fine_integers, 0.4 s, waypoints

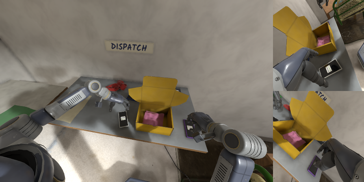R 422 -217 203, 20 5 -98, 95 22 21, 15, tips 15 26 124, 15 67 125, 7 44 74, -10 41 66, -22 39 59. L 494 198 152, 0 0 -100, -38 92 0, 96, tips 15 12 123, 21 -104 125, 4 -107 125, -12 -106 122, -28 -104 102. Base. Head 10 42. Camera 115 15 684, 73 13 -67, 17 -98 0
42233,-21681,20298,18745,23463,2476,1450,1497,2590,12418,1517,6719,12523,656,4362,7422,-1008,4057,6593,-2161,3923,5929,49403,19824,15206,-6082,30813,44,9600,1495,1198,12290,2076,-10436,12467,421,-10653,12475,-1228,-10619,12162,-2824,-10441,10221,0,0,0,1747,7346

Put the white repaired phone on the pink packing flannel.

42233,-21679,20297,18745,23463,2475,1414,1508,2597,12419,1502,6697,12521,567,4316,7392,-1011,4058,6573,-2085,3936,5881,50471,19160,11659,-5946,30855,41,8312,1495,211,12486,2076,-9950,12562,424,-9664,12547,-1222,-9624,12165,-2774,-9796,10567,-2,5,-1,1753,7346
